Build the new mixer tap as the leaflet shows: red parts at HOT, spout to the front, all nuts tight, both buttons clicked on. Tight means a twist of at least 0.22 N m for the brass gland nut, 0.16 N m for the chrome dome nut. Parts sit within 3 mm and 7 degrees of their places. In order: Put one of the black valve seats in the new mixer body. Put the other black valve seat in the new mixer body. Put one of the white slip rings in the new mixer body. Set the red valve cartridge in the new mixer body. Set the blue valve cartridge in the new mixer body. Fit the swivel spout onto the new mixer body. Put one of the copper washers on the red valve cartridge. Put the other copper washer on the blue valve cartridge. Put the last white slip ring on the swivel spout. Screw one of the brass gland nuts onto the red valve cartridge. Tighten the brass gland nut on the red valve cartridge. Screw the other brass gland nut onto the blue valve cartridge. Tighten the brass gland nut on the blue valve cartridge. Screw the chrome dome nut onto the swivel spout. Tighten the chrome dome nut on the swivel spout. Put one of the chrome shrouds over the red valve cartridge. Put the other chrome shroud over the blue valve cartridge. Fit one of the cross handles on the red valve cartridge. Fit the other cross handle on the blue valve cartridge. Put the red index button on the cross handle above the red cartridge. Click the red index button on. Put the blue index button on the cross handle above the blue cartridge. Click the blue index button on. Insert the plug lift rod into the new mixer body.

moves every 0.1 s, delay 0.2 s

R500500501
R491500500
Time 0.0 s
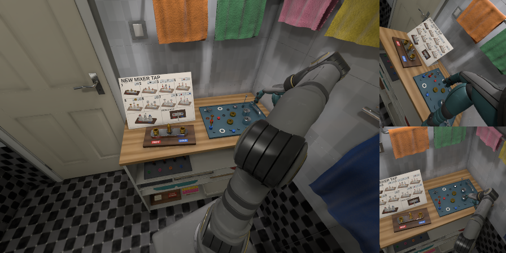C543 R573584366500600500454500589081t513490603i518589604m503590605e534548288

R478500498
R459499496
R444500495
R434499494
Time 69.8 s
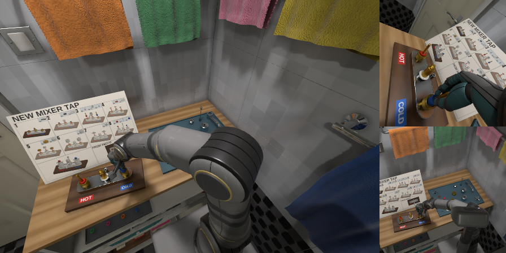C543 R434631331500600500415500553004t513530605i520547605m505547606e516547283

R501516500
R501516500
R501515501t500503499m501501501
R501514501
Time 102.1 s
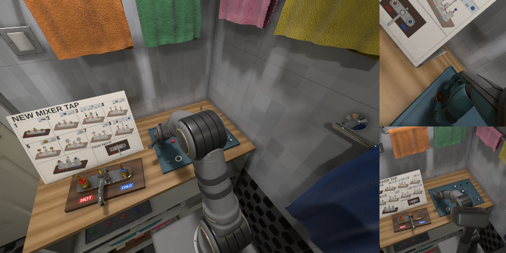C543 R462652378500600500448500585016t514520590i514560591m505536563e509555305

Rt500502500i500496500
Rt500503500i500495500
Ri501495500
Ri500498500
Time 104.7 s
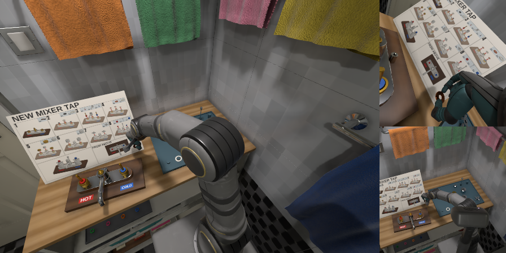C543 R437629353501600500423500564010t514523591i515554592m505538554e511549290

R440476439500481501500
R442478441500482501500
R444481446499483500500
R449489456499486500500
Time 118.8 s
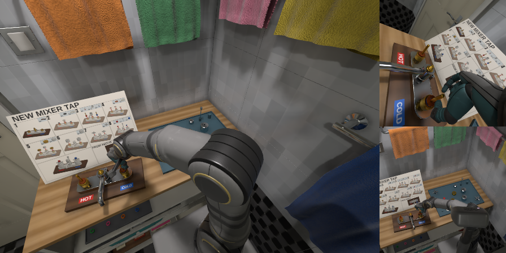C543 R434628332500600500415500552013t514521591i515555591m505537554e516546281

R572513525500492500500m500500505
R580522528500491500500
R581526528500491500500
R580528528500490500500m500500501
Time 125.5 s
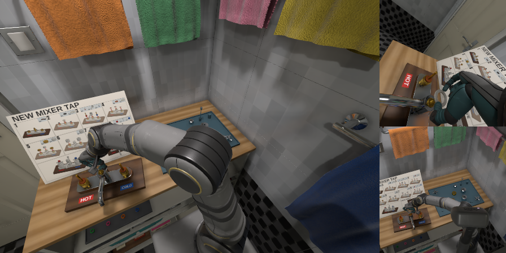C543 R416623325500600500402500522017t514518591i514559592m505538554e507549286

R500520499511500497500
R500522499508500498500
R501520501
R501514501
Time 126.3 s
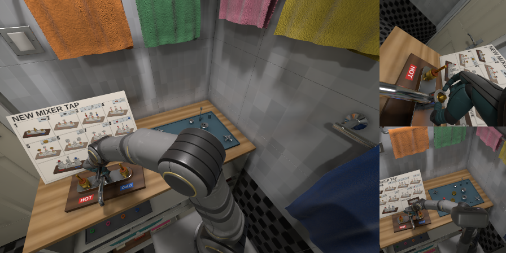C543 R416631325503599511402500522017t514518591i514559592m505538554e504550285

hold
R501500502499500500500
R501500502496500501500
R500500502493500502500
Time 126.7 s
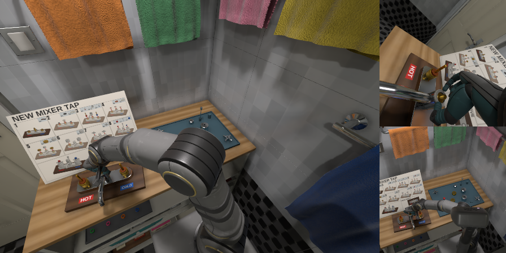C543 R416631325503599511402500522017t514518591i514559591m505538554e504550285

R501501502491500502500
R500501502491500502500
R500501501493500502500
hold
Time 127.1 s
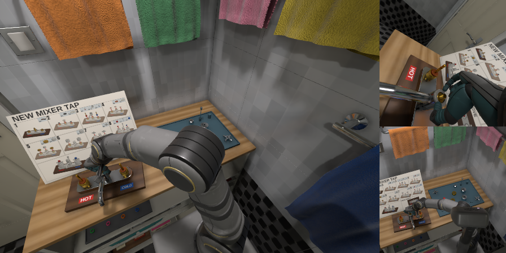C543 R416632325501600503402500522018t514518591i514559591m505538554e504550288

hold
hold
hold
Ri500497500
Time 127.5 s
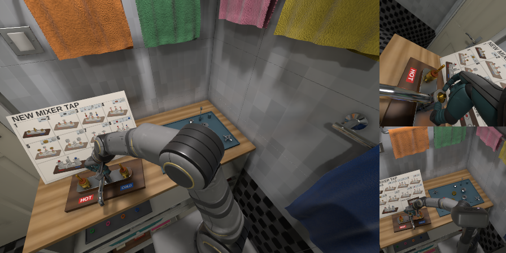C543 R416632325500600499402500522018t514518591i514559591m505538554e504551288

R500499500t500501500i500499500
R500497500t500499500i500501500
R500495501t500498500
R501487501t500497500i500503500
R501479501t499495500i499506500m500499502
R501476501t498493500i499509500m500499504
R501478501t498495500i499507500m500500505
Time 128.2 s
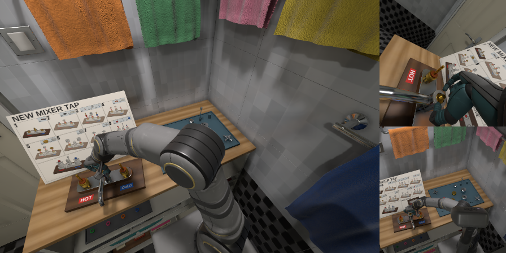C543 R416630325500600499402500522020t514516591i514560591m505538554e505550288

R501486501t499497500m500500505
R500492500t501499500m500500504
hold
hold
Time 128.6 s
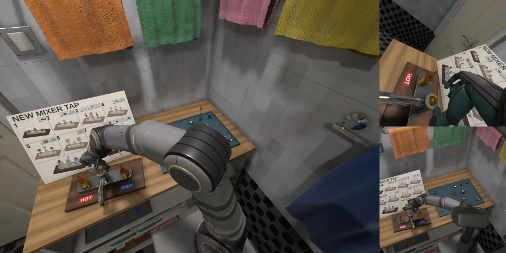C543 R416623325500600500402500522030t512510591i513568591m505537560e507549286

hold
hold
Rt500499503i500503504m500500504
Rt501494509i501509511m499503519
Rt501487512i504516512m499522536
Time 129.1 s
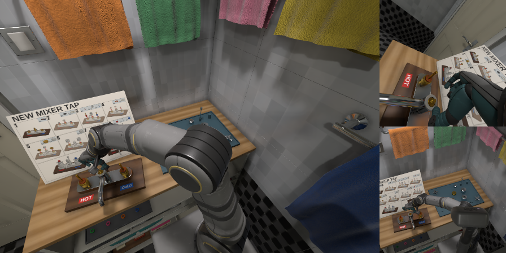C543 R416623325500600499402500522031t513510592i513569593m505537563e507549286

Rt500483509i504515508m500544538
R501499501t500486503i505507503m501547523
Rt499492500i504504500
Rm501516500
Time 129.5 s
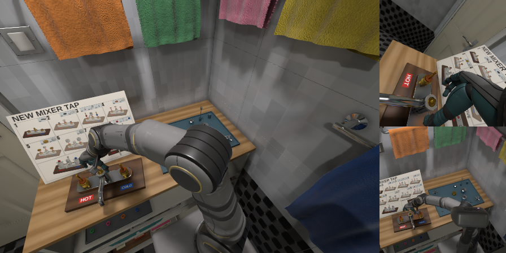C543 R416623325500600499402500522069t514495604i516587604m504565603e507549286

hold
hold
R504487503500505500500t500507501i500497501m500497500
R511475507500510500500t500512501i500492501m500491499
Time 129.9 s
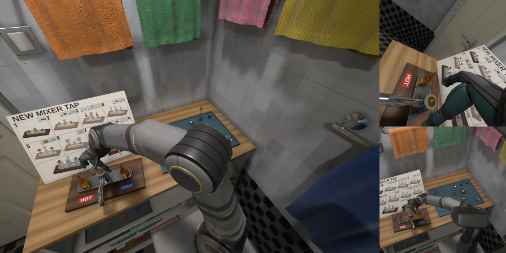C543 R416623325500600499402500522081t513489603i520590604m505589606e507549286

R529475518500516500500t500513501i500489501m500489500
R549485529500521500500t500512500i500488500m500488500
R563499537500524500500t500505500i500489500m500489500
R569508541500525500500t500505500i500496500m500495500
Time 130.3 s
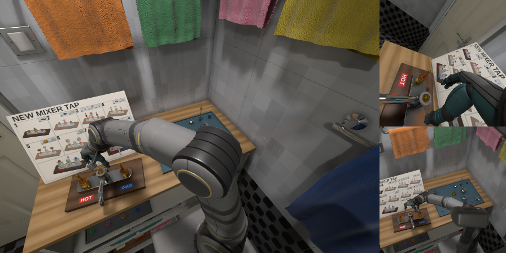C543 R421617328500600500405500532066t513502605i520580605m505580605e510548284

R571514542500526500500m500499500
R571516542500526499500t500507500i500499500m500499500
R571517542500526499500t500501500m500498500
R570517542500525499500t500502500i500499500
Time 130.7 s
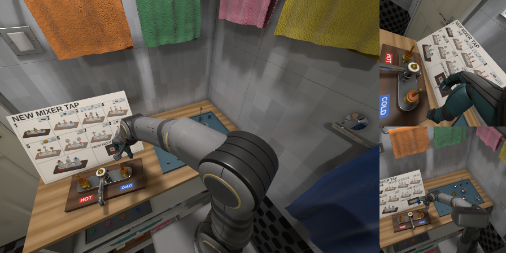C543 R442619341499600500418499557053t513508605i520573605m505573605e520546280

R570517542500525500500t500498500i500498500
R570517542500525500500
R571517542500526500500
R570517541500526499500
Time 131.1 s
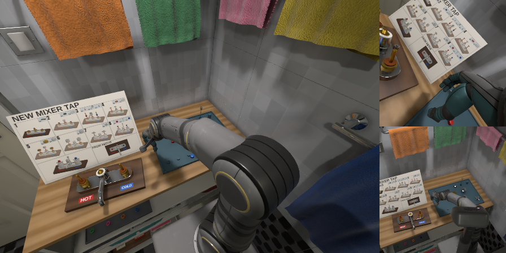C543 R467625356499600500440500580049t513509605i520571605m505571605e525546278

R566517540500524499500
R560518537500522499500
R549519534500517499500
R538521528500513499500
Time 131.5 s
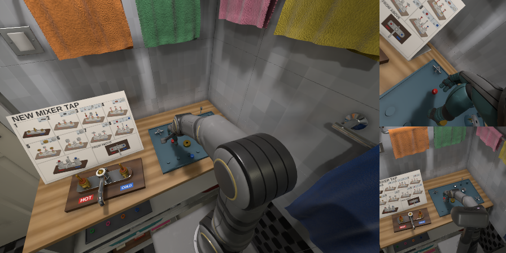C543 R488631369499600500464500593050t513508605i520570605m505571605e524546281

R524519522
R513516515
R505510509501501500500
hold
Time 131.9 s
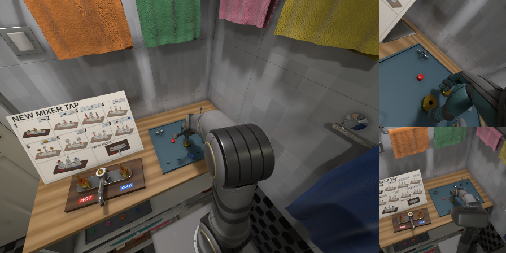C543 R498637377500600499474500597050t513508605i520570605m505571605e520547288

hold
hold
hold
R501508500
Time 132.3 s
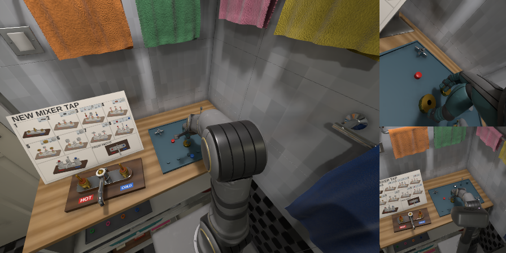C543 R498638378500600500475500597050t513508605i520570605m505571605e520547289

R501516499
R501523499
R501525500
R500521500
R500516500
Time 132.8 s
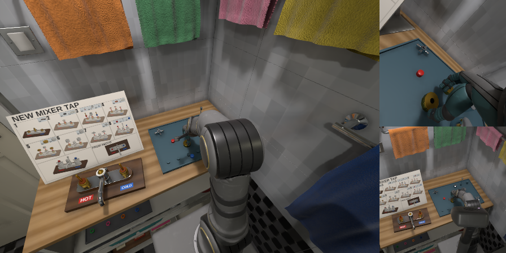C543 R498643377500600500475500597050t513508605i520570605m505571605e519548292

R500509500
hold
hold
hold
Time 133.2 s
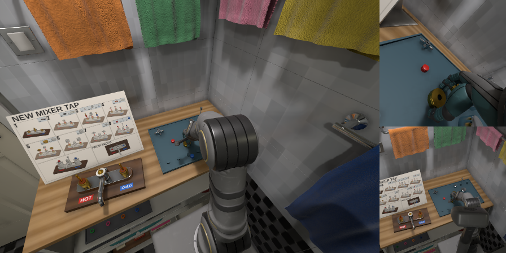C543 R498648377500600500475500597050t513508605i520570605m505571605e519549295

hold
Rt500505500i500495500m500495500
hold
Ri500495500m500495500
Rt500504500i500495500m500495500
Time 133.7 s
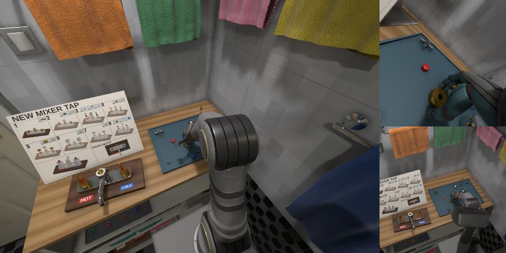C543 R499648377500600500475500597048t513509605i520569605m505570605e519549295

Rt500504500i500495500m500495500
Rt500504500i500495500m500495500
Rt500499500i500499500m500495500
Rt500501500i500499500m500499500
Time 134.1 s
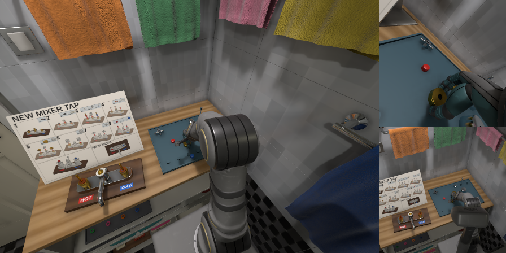C543 R499648377500600500475500597037t513514605i520563606m505563605e519549295

Rt500506499i500497499m500498499
Rt501513498i500494499m500497499
Rt501516497i500493499m500494498
Ri499493499
